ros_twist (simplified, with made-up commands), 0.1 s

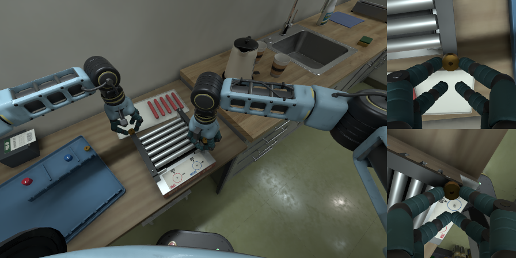R 420 0 863, -1 0 -100, -42 -91 0, 16, tips 18 -16 130, 19 16 130, -19 6 127, -19 -6 127. L 466 265 863, 0 0 -100, -52 86 0, 18, tips 19 16 131, 19 -18 131, -19 -12 130, -19 13 130. Base. Camera 127 8 1345, 58 5 -81, 8 -100 0

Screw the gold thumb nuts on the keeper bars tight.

right_twist: {linear: {x: 0.007, y: 0.009, z: 0.000}, angular: {x: 0.00, y: -0.03, z: -0.61}}
right_gripper: {position: 0.001}
right_thumb: {thumb_x: 0.000, thumb_y: 0.000, thumb_z: 0.000}
right_index: {index_x: 0.000, index_y: 0.000, index_z: 0.000}
right_middle: {middle_x: 0.000, middle_y: 0.000, middle_z: 0.000}
right_ring: {ring_x: 0.000, ring_y: 0.000, ring_z: 0.000}
left_twist: {linear: {x: 0.008, y: -0.012, z: 0.000}, angular: {x: 0.00, y: -0.04, z: -0.64}}
left_gripper: {position: 0.001}
left_thumb: {thumb_x: 0.000, thumb_y: -0.017, thumb_z: -0.012}
left_index: {index_x: 0.000, index_y: 0.026, index_z: -0.011}
left_middle: {middle_x: 0.000, middle_y: 0.025, middle_z: -0.012}
left_ring: {ring_x: 0.000, ring_y: -0.022, ring_z: -0.013}
cmd_vel: {linear: {x: 0.000, y: 0.000}, angular: {z: 0.00}}
